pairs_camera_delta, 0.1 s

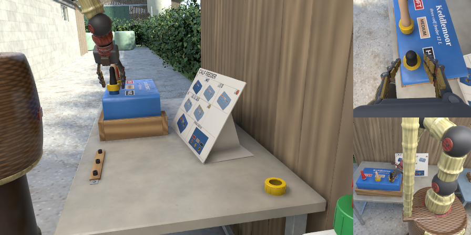R -273 -150 1234, 0 66 75, 100 -5 4, 71. Camera 1197, -4 -95 -29

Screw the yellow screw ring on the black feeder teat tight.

position x=+2 y=+1 z=+1 rotation rx=-0.6 ry=-13.9 rz=-4.2
